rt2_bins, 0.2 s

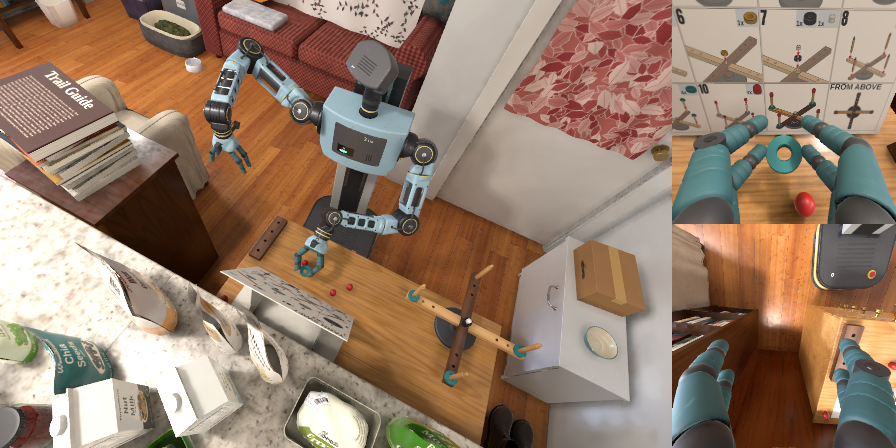R 322 -427 931, 0 0 -100, 0 100 0, 112, tips 19 -66 131, 19 66 131, -19 66 131, -19 -66 131. L 551 -19 771, 82 -11 -56, -13 -99 1, 33, tips 19 25 131, 19 -24 131, -19 -27 132, -19 28 132. Base. Camera 984 130 1831, -53 -9 -84, -35 93 12

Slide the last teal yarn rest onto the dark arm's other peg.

0 128 128 128 128 128 128 0 128 128 128 128 128 128 128 128 128 128 128 128 127 155 154 128 128 135 177 128 128 128 128 128 128 128 128 129 128 127 128 128 128 128
